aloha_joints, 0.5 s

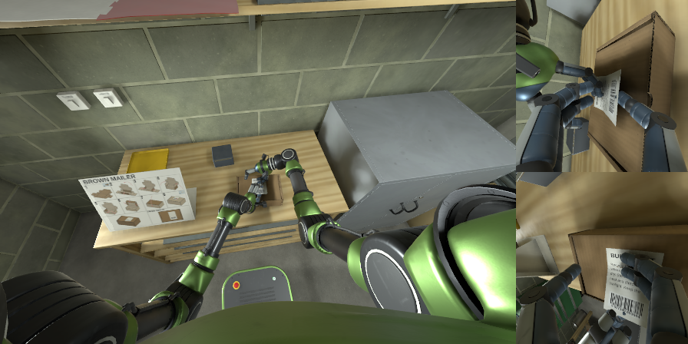R joints 1 18 69 69 -85 88, 586 -59 112, 5 49 -87, -7 -87 -49, 57, tips 0 -39 145, 12 34 146, -12 35 147. L joints -32 -3 98 12 -72 6, 510 -79 124, 73 -50 -46, -52 3 -85, 31, tips 0 28 145, 12 -20 146, -12 -19 147. Torso joints 753. Base. Head -9 57. Camera 98 -10 926, 54 -8 -84, -15 -99 0
[-0.556, -0.060, 1.708, 0.205, -1.253, 0.103, 0.24, 0.000, 0.028, 0.145, 0.012, -0.020, 0.146, -0.012, -0.019, 0.147, 0.017, 0.312, 1.199, 1.211, -1.478, 1.534, 0.45, 0.000, -0.039, 0.145, 0.012, 0.034, 0.146, -0.012, 0.035, 0.147, 0.753, 0.000, 0.000, 0.000, -0.151, 0.991]

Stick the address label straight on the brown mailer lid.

[-0.587, -0.114, 1.769, 0.194, -1.256, 0.137, 0.20, 0.000, 0.022, 0.145, 0.012, -0.020, 0.146, -0.012, -0.021, 0.146, 0.021, 0.317, 1.151, 1.228, -1.474, 1.497, 0.64, 0.000, -0.039, 0.145, 0.012, 0.060, 0.146, -0.012, 0.057, 0.148, 0.752, 0.000, 0.000, 0.000, -0.149, 0.991]
